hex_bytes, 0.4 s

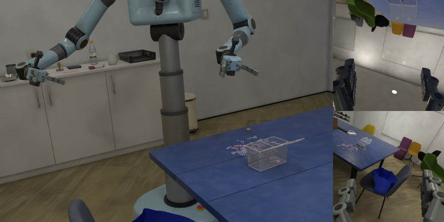R -505 268 1538, 72 10 -69, -61 -38 -69, 104. L 252 276 1378, 11 15 -98, 98 16 14, 104. Camera 548, -2 28 96, 100 9 0

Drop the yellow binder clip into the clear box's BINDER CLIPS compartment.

64F75282E8008008000019C684884A800800800000
